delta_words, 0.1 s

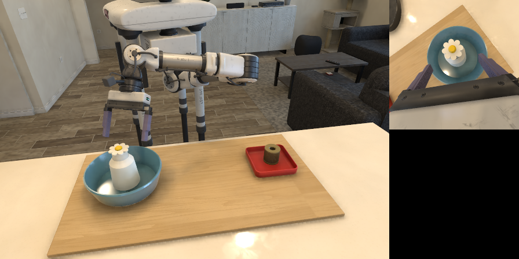R -213 375 600, -14 81 -57, -97 0 25, 110. Camera 1450, -2 52 85, 100 4 0

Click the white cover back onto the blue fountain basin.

R right 10 up 34 away 38 tipaway 0
